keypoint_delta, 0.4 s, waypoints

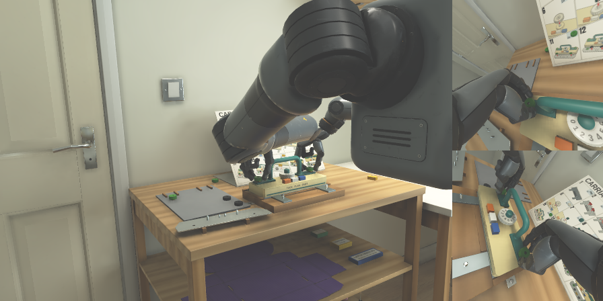R 271 279 1157, 1 100 0, -94 1 34, 25, tips 18 26 123, 26 72 126, 6 64 124, -13 41 62. L 88 276 1058, -1 100 1, 93 1 -37, 22, tips 16 -27 124, 25 -65 124, 6 -66 125, -13 -41 63. Base. Camera 356, -1 18 98, 100 4 0

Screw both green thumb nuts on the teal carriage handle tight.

R500500497475499508521499489t502531489i498477493m500488495r500500497 L500499499483500508516500491t501484496i499509499m500509498r500500503 B500500499
